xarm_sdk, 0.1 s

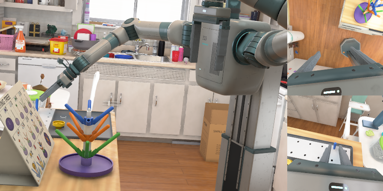R 655 -659 983, 68 -18 -71, -26 -97 0, 32. L 403 379 1344, 0 0 -100, 0 -100 0, 128. Camera 1136 1488 1519, -43 -88 -22, -90 42 9
right.set_servo_cartesian([654.6, -658.7, 983.4, -179.9, -44.8, -15.2])
right.set_gripper_position(209)
left.set_servo_cartesian([402.5, 378.5, 1343.5, -179.9, 0.1, 0.1])
left.set_gripper_position(850)

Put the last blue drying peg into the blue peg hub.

right.set_servo_cartesian([660.1, -660.1, 978.1, -179.9, -44.9, -15.2])
left.set_servo_cartesian([402.5, 378.5, 1343.5, -180.0, 0.0, 0.1])
